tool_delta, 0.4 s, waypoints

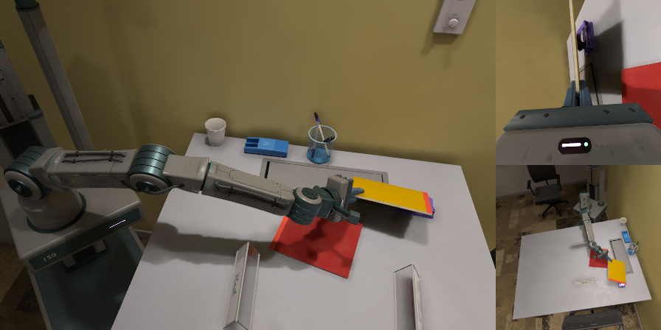R 299 766 672, 76 39 52, -13 87 -47, 5. Camera 861, 0 70 71, 100 0 0

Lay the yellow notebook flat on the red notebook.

R514546408499500500495
